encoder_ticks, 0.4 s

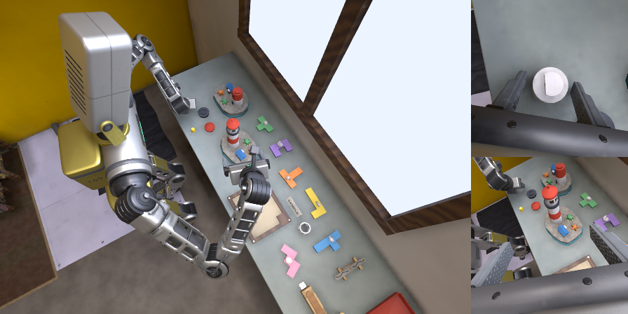R joints 43 46 -11 117 -78 97 -27, 391 -166 360, 10 73 -67, 99 -14 0, 110. L joints 45 59 -96 124 -155 101 151, 285 335 28, 17 58 -80, 96 -28 0, 64. Torso joints 438. Base. Camera 253 -471 1175, 13 36 -92, 94 -34 0
2537,2572,1925,3376,1166,3152,1743,110,2562,2721,959,3461,287,3203,3763,64,438,0,0,2048

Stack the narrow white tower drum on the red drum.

2538,2571,1925,3376,1166,3152,1743,110,2562,2719,959,3461,287,3204,3764,39,438,0,0,2048
